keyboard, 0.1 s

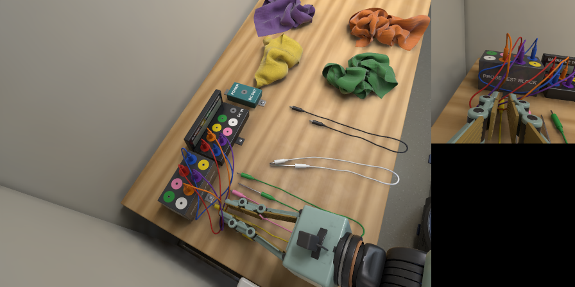R -42 571 126, -80 41 44, 48 0 88, 17. Base. Camera 615, -13 87 48, 99 14 0

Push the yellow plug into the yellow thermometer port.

> a3 r1 w2
